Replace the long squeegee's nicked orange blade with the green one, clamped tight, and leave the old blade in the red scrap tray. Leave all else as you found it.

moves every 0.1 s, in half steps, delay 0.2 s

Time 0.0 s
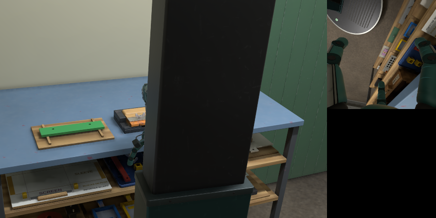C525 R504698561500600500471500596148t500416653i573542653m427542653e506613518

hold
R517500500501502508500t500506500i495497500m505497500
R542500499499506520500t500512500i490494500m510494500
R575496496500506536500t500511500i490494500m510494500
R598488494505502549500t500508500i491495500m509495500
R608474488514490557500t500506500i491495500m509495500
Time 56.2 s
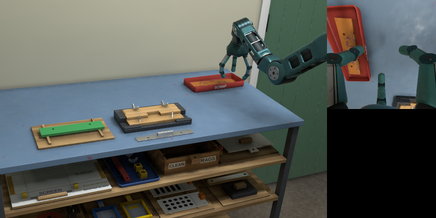C525 R584667709501600505491505401085t500449653i544525653m456525652e615635638

B462499547
R504496499 B455498556
R502498499 B450498565
B448498571
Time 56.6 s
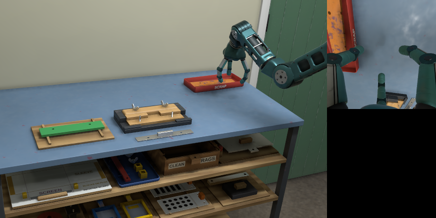C525 R580667696500600505505505400085t500449653i544525653m456525652e620635630

B448498573
B450498572
B455498567
B461499558
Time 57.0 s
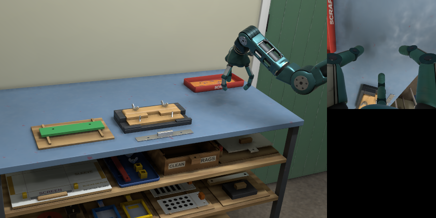C525 R580667675499600505526505403085t500449653i544525653m456525652e632635620

B468499547
R496502501 B477500533
R498502501 B488500519
R499502503 B498500507
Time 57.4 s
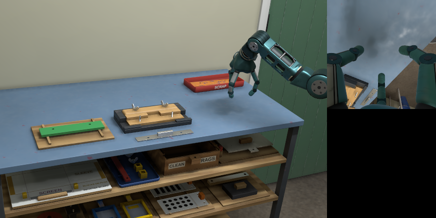C525 R582667660498600505541506409085t500449653i544525653m456525652e643635613

B507500503
B514500503
R497500499 B522501504
B529501504
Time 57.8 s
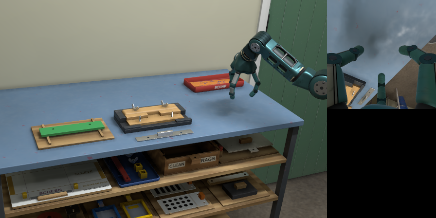C525 R582667658498600505542505409085t500449653i544525653m456525652e645635612

B536501504
B542501502
B548501502
B554501500
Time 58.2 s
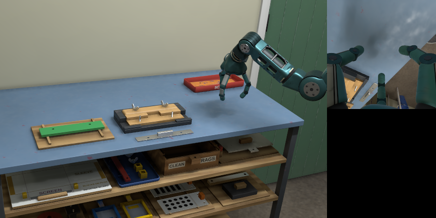C525 R570667652497600505542505410085t500449653i544525653m456525652e635635607

B559501500
B563500499
B568500499
B571500499
